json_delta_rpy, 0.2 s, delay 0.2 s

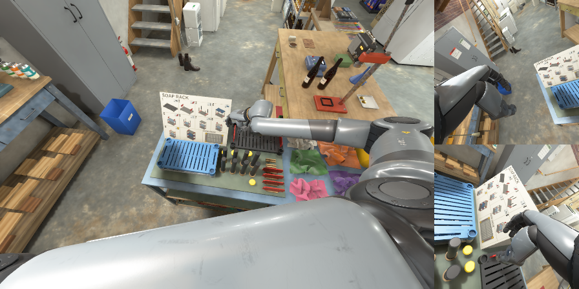R 571 -179 238, 0 2 -100, 84 54 2, 48, tips 17 15 124, 26 79 125, 6 79 125, -13 40 67. L 466 387 700, 0 0 -100, -100 0 0, 20, tips 17 -21 123, 26 -71 125, 6 -44 75, -13 -40 67. Base. Head -10 59. Camera 117 -12 856, 51 -9 -86, -17 -99 0

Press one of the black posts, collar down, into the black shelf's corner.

{"right": {"position": {"x": -15.7, "y": 11.4, "z": -4.3}, "rotation": {"roll": -0.4, "pitch": 0.2, "yaw": -7.9}}}
